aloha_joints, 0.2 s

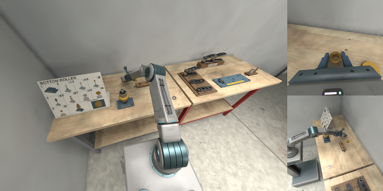R joints 7 63 27 73 50 -3 102, 846 151 45, 72 30 -62, 38 -92 0, 40. Torso joints 541. Base. Camera 0 132 699, 64 -15 -75, -23 -97 0
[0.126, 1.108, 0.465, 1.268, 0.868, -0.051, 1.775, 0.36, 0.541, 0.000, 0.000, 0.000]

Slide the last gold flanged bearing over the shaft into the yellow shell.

[0.137, 1.031, 0.470, 1.346, 0.885, -0.059, 1.783, 0.27, 0.541, 0.000, 0.000, 0.000]
